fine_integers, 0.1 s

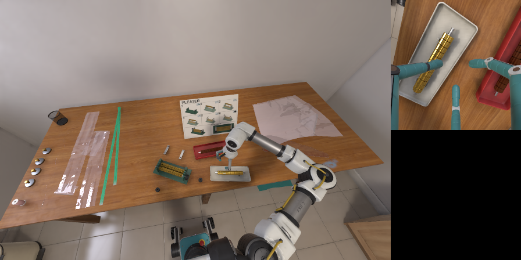R 484 -283 882, 1 0 -100, 98 -18 1, 53, tips 0 -33 199, 29 17 199, -28 16 199. Camera 162 -24 1763, 57 -11 -82, -20 -98 0
48364,-28278,88202,24063,20117,102,5264,0,-3303,19920,2852,1667,19911,-2777,1607,19913

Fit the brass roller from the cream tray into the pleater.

44442,-29441,87775,24683,19479,22,5248,0,-3283,19917,2856,1687,19907,-2805,1625,19897
